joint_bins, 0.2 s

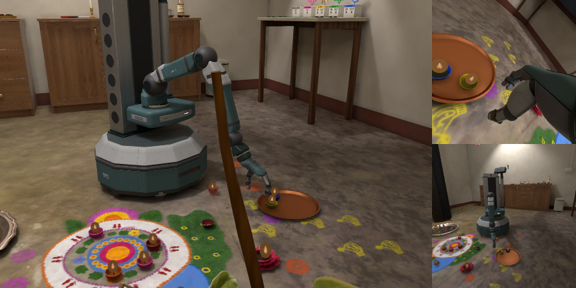R joints -4 59 103 -19 0, 629 53 119, 0 0 -100, 100 7 0, 68, tips 15 5 124, 21 88 125, 4 88 125. Torso joints 25. Base. Camera 1453 -1146 815, -63 71 -32, 75 66 0

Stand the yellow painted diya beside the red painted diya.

115 133 115 134 129 182 128 128 128 128 128 128 128 128 128 128 128 128 128
